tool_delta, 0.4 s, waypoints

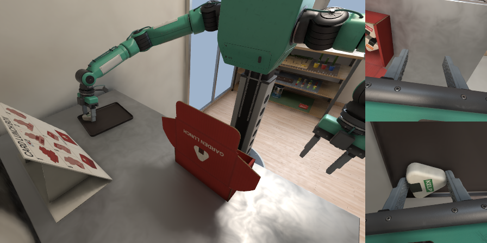R -496 550 744, -15 97 -21, 81 -1 -59, 64. L 375 384 314, -24 97 -5, 70 13 -70, 60. Base. Camera 570, 0 62 79, 100 0 0

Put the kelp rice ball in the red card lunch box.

R500501500500500500494 L500500500 B500500500
